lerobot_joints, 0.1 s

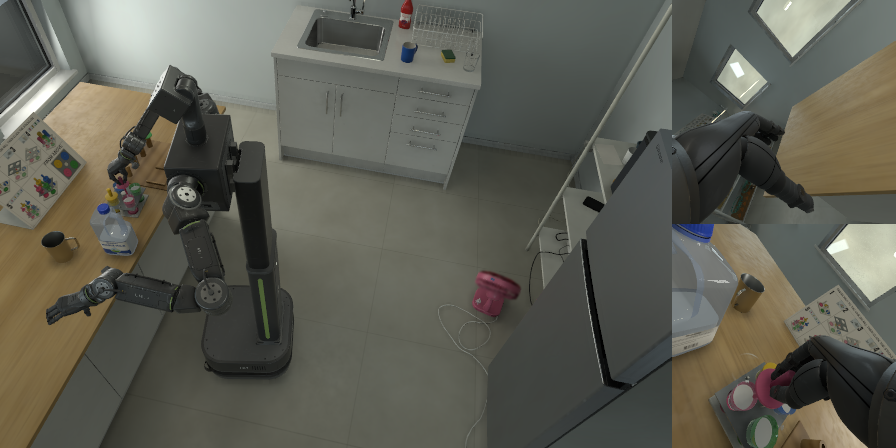R joints 80 61 -112 121 30 -49 72, 467 -201 182, 0 -1 -100, 97 25 0, 5, tips 13 28 104, 21 45 106, 5 47 105, -9 35 47, -18 35 43. L joints -63 56 59 131 43 -45 38, 384 479 319, 32 8 -94, -91 -25 -34, 81, tips 12 8 104, 18 -87 105, 3 -88 106, -10 -88 102, -24 -87 86. Torso joints 924. Base. Camera -336 1173 1611, -4 -64 -77, -100 0 5
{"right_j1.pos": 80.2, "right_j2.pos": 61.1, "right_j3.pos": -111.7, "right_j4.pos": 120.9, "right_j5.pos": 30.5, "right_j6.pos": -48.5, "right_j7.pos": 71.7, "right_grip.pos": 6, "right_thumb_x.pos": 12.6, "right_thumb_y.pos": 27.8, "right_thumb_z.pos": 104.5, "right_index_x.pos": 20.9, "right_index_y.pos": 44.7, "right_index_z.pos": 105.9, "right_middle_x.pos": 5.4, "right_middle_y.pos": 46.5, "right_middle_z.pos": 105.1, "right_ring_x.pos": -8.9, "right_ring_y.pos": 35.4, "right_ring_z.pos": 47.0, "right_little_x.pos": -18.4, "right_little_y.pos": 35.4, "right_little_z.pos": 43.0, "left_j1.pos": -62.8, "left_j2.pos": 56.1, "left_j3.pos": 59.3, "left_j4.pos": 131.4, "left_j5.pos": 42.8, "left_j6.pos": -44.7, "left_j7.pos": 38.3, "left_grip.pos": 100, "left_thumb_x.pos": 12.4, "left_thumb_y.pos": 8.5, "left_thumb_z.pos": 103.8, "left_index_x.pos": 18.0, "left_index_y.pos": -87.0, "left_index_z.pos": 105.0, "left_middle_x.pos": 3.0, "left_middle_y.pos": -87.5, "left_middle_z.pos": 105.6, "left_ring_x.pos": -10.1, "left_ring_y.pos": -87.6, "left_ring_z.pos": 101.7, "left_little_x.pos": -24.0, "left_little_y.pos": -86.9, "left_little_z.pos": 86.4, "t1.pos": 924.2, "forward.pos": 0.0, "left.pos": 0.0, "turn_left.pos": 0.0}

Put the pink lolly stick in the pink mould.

{"right_j1.pos": 79.4, "right_j2.pos": 60.0, "right_j3.pos": -111.4, "right_j4.pos": 120.9, "right_j5.pos": 29.6, "right_j6.pos": -49.2, "right_j7.pos": 72.9, "right_grip.pos": 0, "right_thumb_x.pos": 13.4, "right_thumb_y.pos": 37.9, "right_thumb_z.pos": 101.3, "right_index_x.pos": 18.8, "right_index_y.pos": 38.8, "right_index_z.pos": 103.5, "right_middle_x.pos": 5.1, "right_middle_y.pos": 42.2, "right_middle_z.pos": 102.9, "right_ring_x.pos": -9.1, "right_ring_y.pos": 35.6, "right_ring_z.pos": 46.7, "right_little_x.pos": -18.1, "right_little_y.pos": 35.5, "right_little_z.pos": 43.1, "left_j1.pos": -62.8, "left_j2.pos": 56.0, "left_j3.pos": 59.3, "left_j4.pos": 131.4, "left_j5.pos": 42.8, "left_j6.pos": -44.7, "left_j7.pos": 38.3, "left_grip.pos": 100, "left_thumb_x.pos": 12.3, "left_thumb_y.pos": 8.5, "left_thumb_z.pos": 103.8, "left_index_x.pos": 18.0, "left_index_y.pos": -88.1, "left_index_z.pos": 104.9, "left_middle_x.pos": 3.0, "left_middle_y.pos": -87.5, "left_middle_z.pos": 105.6, "left_ring_x.pos": -10.1, "left_ring_y.pos": -87.5, "left_ring_z.pos": 101.7, "left_little_x.pos": -24.2, "left_little_y.pos": -87.4, "left_little_z.pos": 86.1, "t1.pos": 924.2, "forward.pos": 0.0, "left.pos": 0.0, "turn_left.pos": 0.0}
